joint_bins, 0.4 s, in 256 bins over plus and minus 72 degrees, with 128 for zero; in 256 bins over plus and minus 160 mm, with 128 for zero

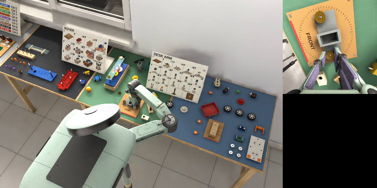R joints 55 93 -88 121 -86 90 -10, 637 44 34, 0 0 -100, 97 -23 0, 23. Torso joints 589. Base. Camera -279 -469 1669, 51 26 -82, 41 -91 -3

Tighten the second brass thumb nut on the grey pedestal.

128 130 127 128 129 126 209 29 128 128 128 128
